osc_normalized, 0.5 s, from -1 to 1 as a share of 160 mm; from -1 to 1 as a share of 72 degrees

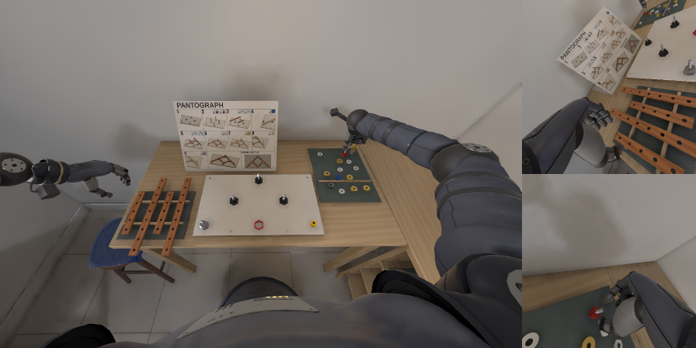R 654 -502 75, 0 0 -100, 53 -85 0, 19, tips 15 23 124, 15 71 126, 6 43 75, -10 40 66, -22 40 59. L 502 413 154, 0 0 -100, -74 67 0, 42, tips 15 -18 124, 21 -75 125, 4 -75 125, -12 -76 122, -28 -78 109. Base. Head -9 53. Camera 124 -11 640, 60 -9 -80, -15 -99 0

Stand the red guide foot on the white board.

[-0.006, -0.005, -0.229, 0.000, 0.001, -0.019, 0.60, 0.000, 0.000, 0.000, 0.000, 0.000, 0.000, 0.000, 0.000, 0.000, 0.000, 0.000, 0.000, 0.000, 0.000, 0.000, 0.000, 0.000, 0.000, 0.000, 0.000, 0.000, 0.13, 0.000, 0.000, 0.000, 0.000, 0.000, 0.000, 0.000, 0.000, 0.000, 0.000, 0.000, 0.000, 0.000, 0.000, 0.000, 0.000, 0.000, 0.000, 0.000, 0.000]
